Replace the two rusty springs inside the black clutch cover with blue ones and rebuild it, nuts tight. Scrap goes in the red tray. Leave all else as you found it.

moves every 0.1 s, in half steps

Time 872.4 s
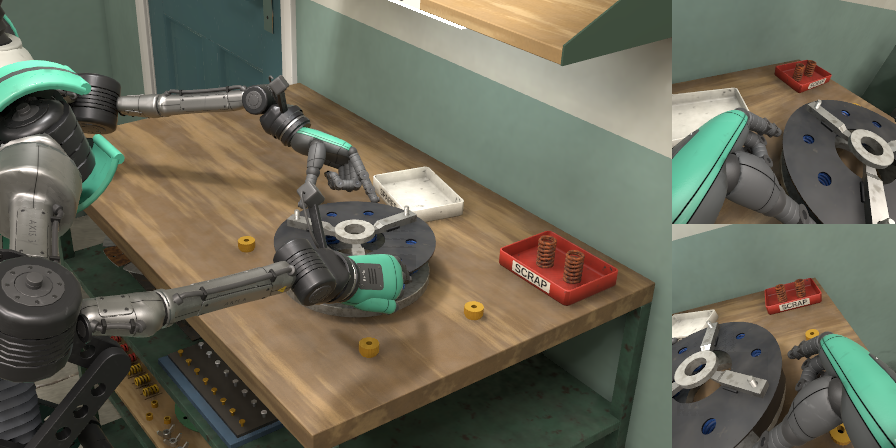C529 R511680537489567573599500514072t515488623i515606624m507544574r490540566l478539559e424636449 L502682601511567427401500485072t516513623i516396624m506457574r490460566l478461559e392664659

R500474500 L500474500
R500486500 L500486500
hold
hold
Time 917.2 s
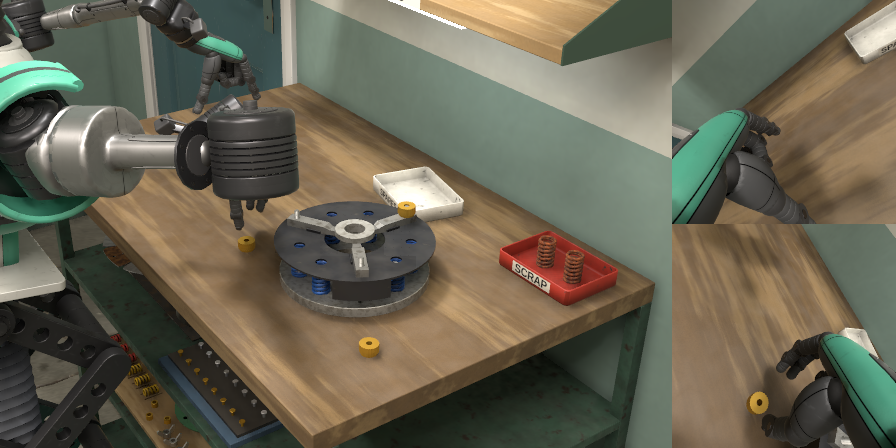C529 R465684593501600500527500596049t515514625i523579626m506579625r490540566l478539559e478610490 L452663659500600500416500445072t516513623i515394624m506457574r490460566l478461559e358637685

R499544496501470502500e500524494
hold
hold
R500500500500500500500
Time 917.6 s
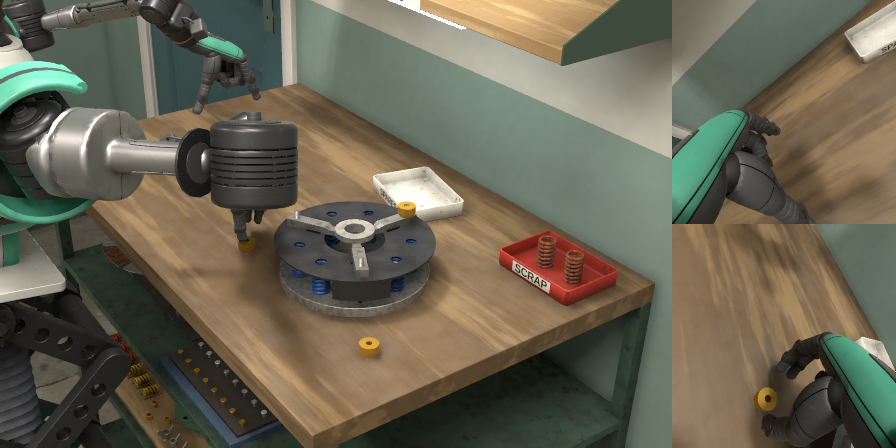C529 R465688593500600500519500598049t515514625i523579626m506579625r490540566l478539559e478613489 L452663659500600500416500445072t516513623i515394624m506457574r490460566l478461559e358637685

hold
hold
R499510498t500505500i500495500m500495500
R496520495e502516499
R498528494t500505500i500495500m500495500e502524499
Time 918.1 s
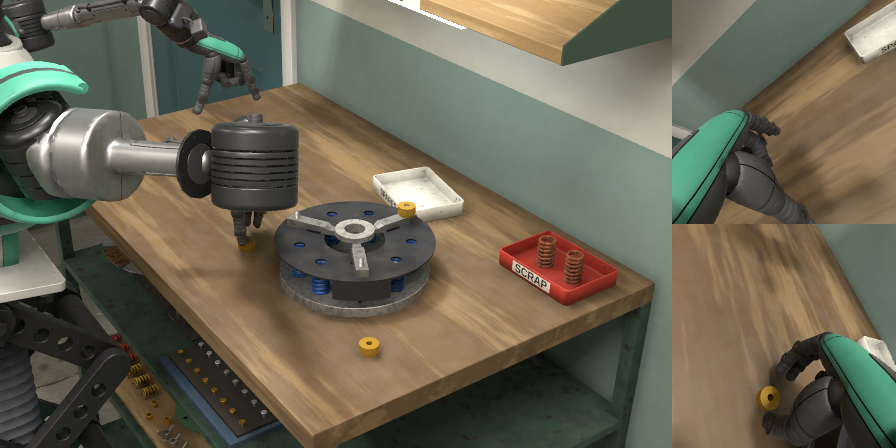C529 R465690592500600500518500598043t515518625i523575626m506575625r490540566l478539559e478615489 L452663659500600500416500445072t516513623i515394624m506457574r490460566l478461559e358637685

R499528496t500505500i500494500m500495500e502526499
R499522498t500504500i500494500m500495500e501518502
R499516498t500505500i500494500m500495500
R500506500500500500500t500505500i500494500m500495500
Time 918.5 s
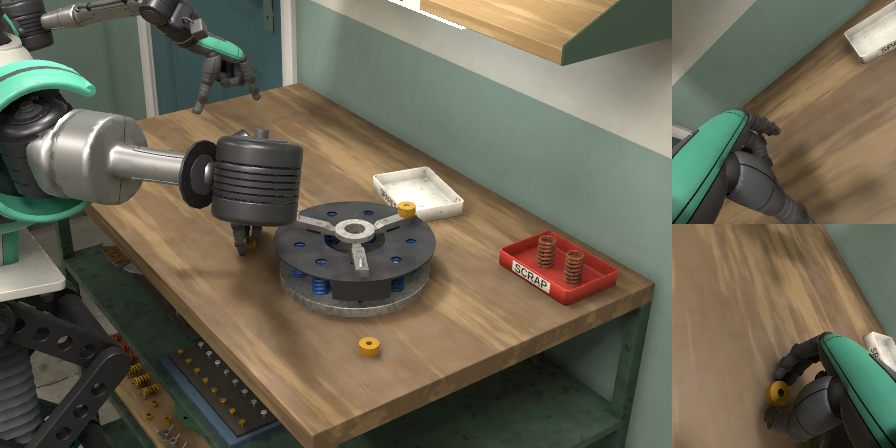C529 R465694592500600500518500598031t515523625i523569626m506570625r490540566l478539559e478618489 L452663659500600500416500445072t516513623i515394624m506457574r490460566l478461559e358637685

Rt500505500i500494500m500495500
R500500500t500505500i500494500m500495500
Rt500505500i500494500m500495500
Rt500501500i500499500m500495500
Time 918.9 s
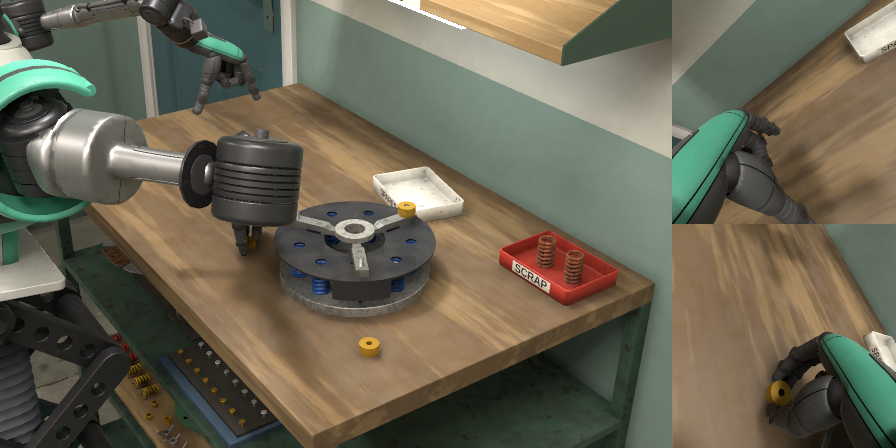C529 R465695592500600500518500598022t515527625i524564626m506564626r490540566l478539559e478618489 L452663659500600500416500445072t516513623i515394624m506457574r490460566l478461559e358637685

Ri500500499m500494499
Rt501508498i499494498m500498499r500500499
Rt501516496i499490498m500496498r500500497l501501498
Rt501519495i499490498m500496498
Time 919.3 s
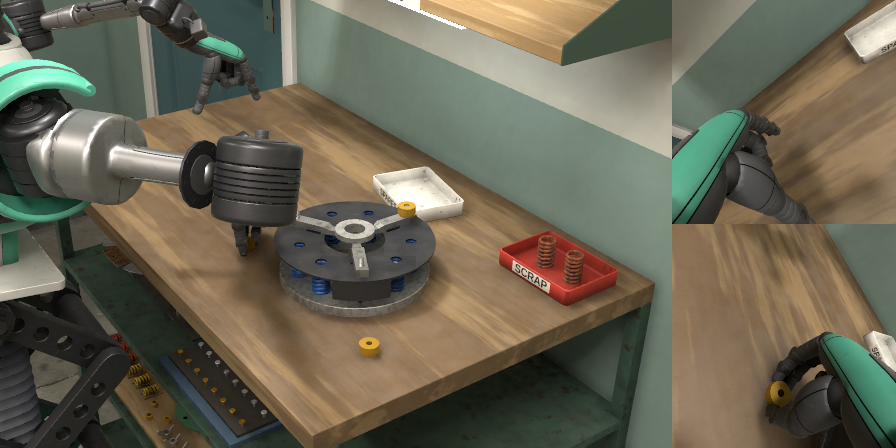C529 R465695592500600500518500598020t515527625i524562626m506562625r490540565l479539559e478619489 L452663659500600500416500445072t516513623i515394624m506457574r490460566l478461559e358637685

R500496500m500494497r500500497l501501497
R500492500t503520494i498490496m500493496r500500497
R500480500500486500500i498489496r500500497l500500498
R499466498498460501500t504520494i498488496r500500497l500500498
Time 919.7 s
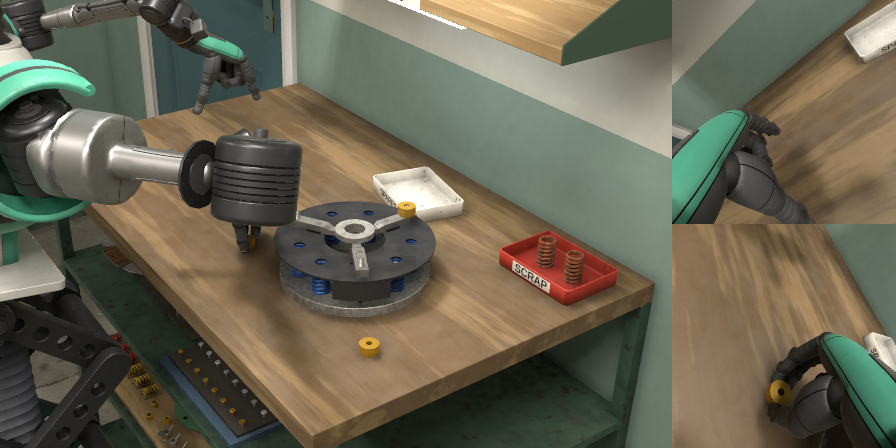C529 R465693592500600500516500599018t514528624i524562626m506562625r490540562l479540556e478618489 L452663659500600500416500445072t516513623i515394624m506457574r490460566l478461559e358637685

R500458500498440501500t504521493m499492497r500500497l500500498
R501458502501430502500l500501498e499490498
R503460500501424502500r500501497l500501498e504506507
R504458499501418502500i497486496l500501498
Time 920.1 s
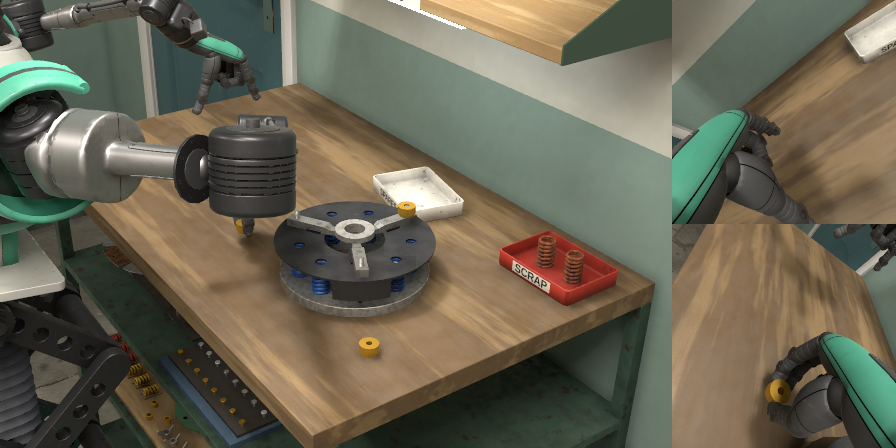C529 R465685592501600499471501596018t515529624i525563626m506561625r490541558l479541553e478615488 L452664659500600500416500445072t516513623i515394624m506457574r490460566l478461559e358637685

R504452499501412502500
R506454498501408504500t503520494i497485495r499501499l500501498
R509456498500408503500
R514458495500410503500e520492565
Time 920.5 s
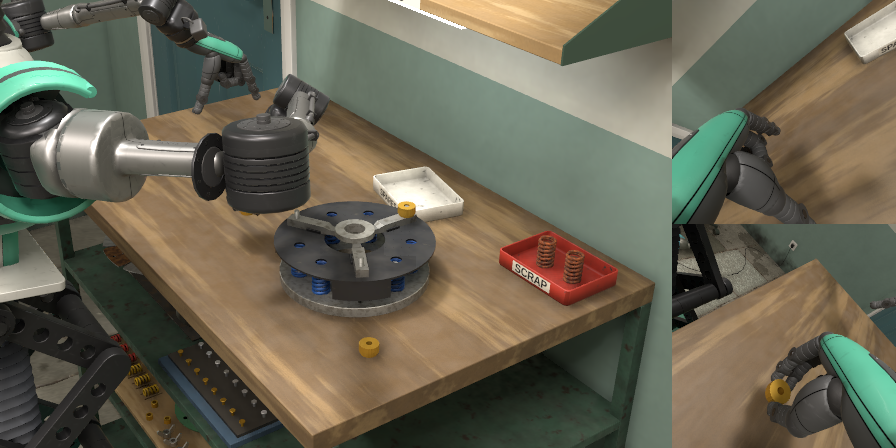C529 R467676591500600500421500562018t515529624i525563626m506561625r490542557l478542551e481616497 L452663659500600500416500445072t516513623i515394624m506457574r490460566l478461559e358637685

R519458494501410502500i497486495r500501499e516486571
R523462490498410501500e513488573
R529468488498408501500e510490576
R534478484498410501500e506490571
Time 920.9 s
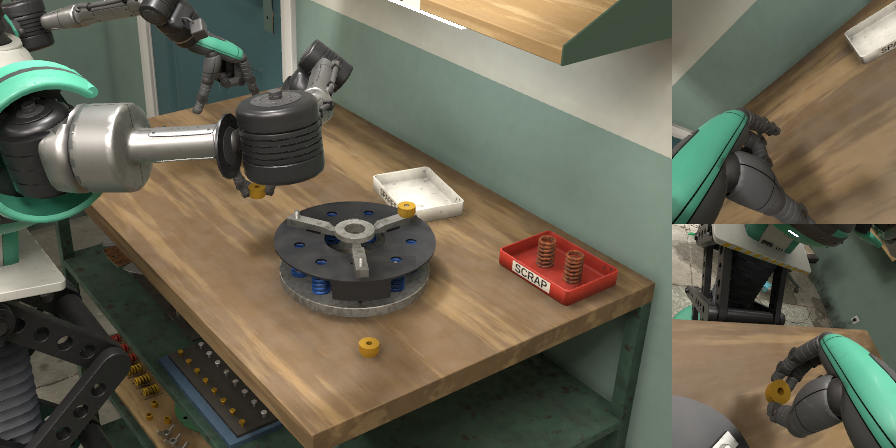C529 R471669589500600501400500504018t515529624i524563626m506561625r490543556l478542551e484614510 L452663659500600500416500445072t516513623i515394624m506457574r490460566l478461559e358637685

R538486483500410500500e503486567
R541492483499410498500e499484559
R542500482499410498500e498490552
R542504482499410498500e494478545
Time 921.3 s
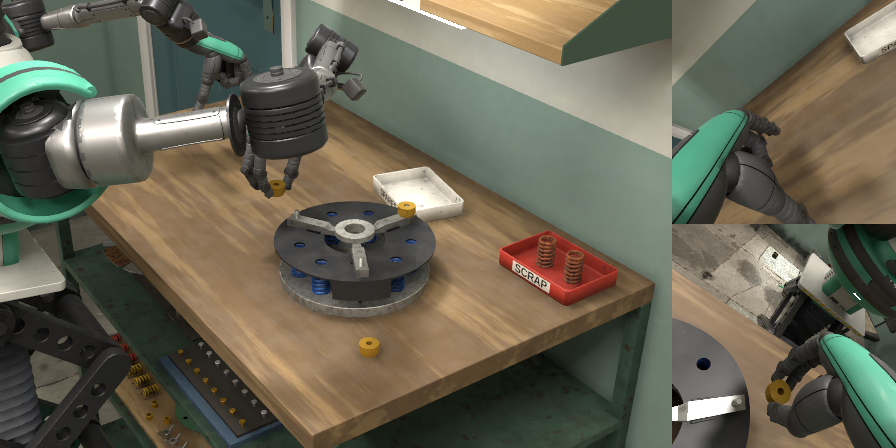C529 R478667586499600501416500445018t515529624i524563626m506561625r490543556l478542551e484612522 L452663659500600500416500445072t516513623i515394624m506457574r490460566l478461559e358637685

R541508480499412498500e492468536
R534514484499416498500e490462528
R525522486499430498500e492472521
R515514492497458497500
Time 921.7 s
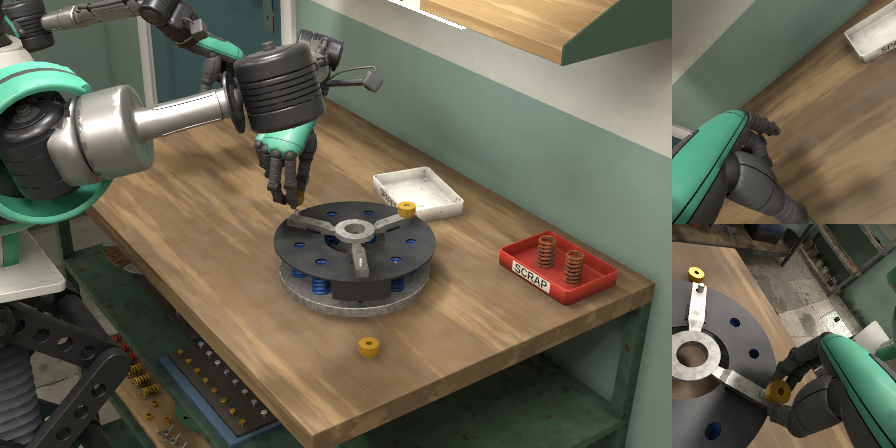C529 R485670583499600501459500409018t515529624i524563626m506561625r490543556l478542551e483606527 L452663659500600500416500445072t516513623i515394624m506457574r490460566l478461559e358637685

hold
R502502499499496498500i497485495m500494498
hold
hold
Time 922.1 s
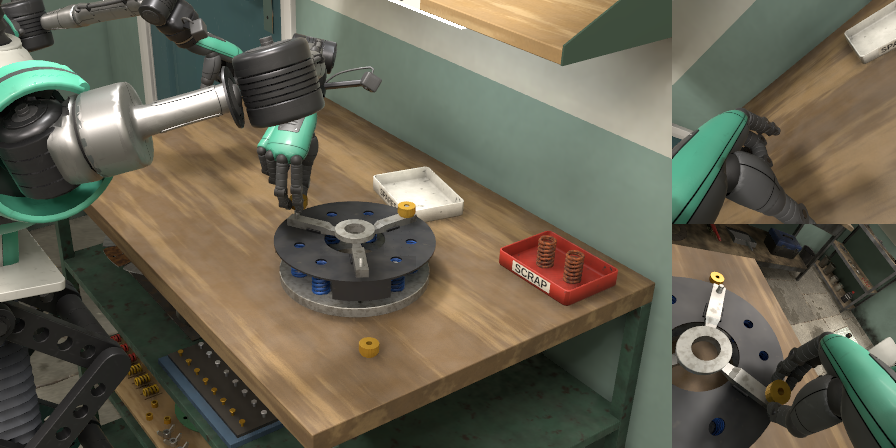C529 R486671582500600500466500406018t515529624i524563626m506561625r490543556l478542551e483605528 L452663659500600500416500445072t516513623i515394624m506457574r490460566l478461559e358637685

hold
R496498498
hold
R496498498
